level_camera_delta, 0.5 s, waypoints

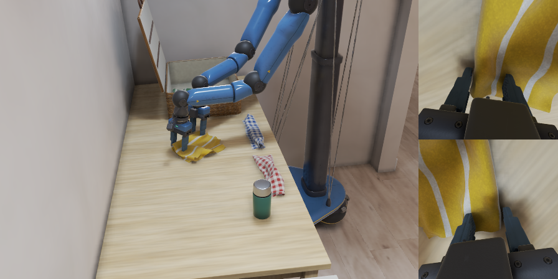R -107 894 1564, -12 98 -15, -80 0 60, 46. L -186 894 1444, -14 99 -1, 81 11 -57, 50. Base. Camera 926, -3 52 86, 100 6 0

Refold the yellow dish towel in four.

R499495502 L499492502500500500500 B500500500
